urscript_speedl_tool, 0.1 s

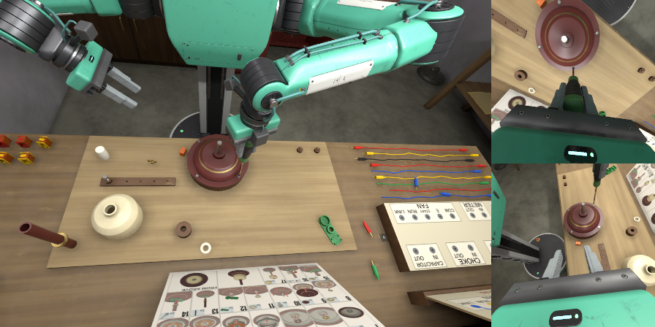R -219 433 422, 67 74 4, 7 -1 -100, 44. L 73 481 321, 0 100 -2, 90 1 44, 29. Base. Camera 694, 13 86 50, 99 -15 0

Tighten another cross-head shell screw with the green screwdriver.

speedl(in_tool([0.000, 0.000, 0.000, 0.00, 0.00, 0.00]), a=5) # right
rq_move(152) # right
speedl(in_tool([0.005, -0.004, 0.006, 0.02, -0.03, 1.79]), a=5) # left
rq_move(255) # left
set_base([0.000, 0.000, 0.00])
